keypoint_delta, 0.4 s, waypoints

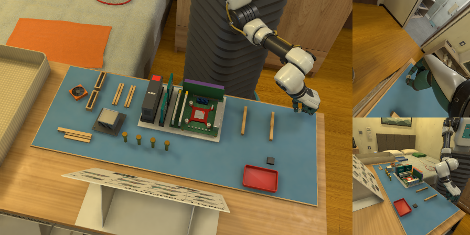R 501 1072 765, 1 100 0, 100 -1 6, 2, tips 15 34 124, 16 59 125, 6 44 71, -10 41 63, -21 39 57. Base. Camera 1113, 4 83 55, 100 -5 0

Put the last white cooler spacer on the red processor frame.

R428462500504500508492500493t500503499i500497500m500500500r500500500l500500500 B500500500
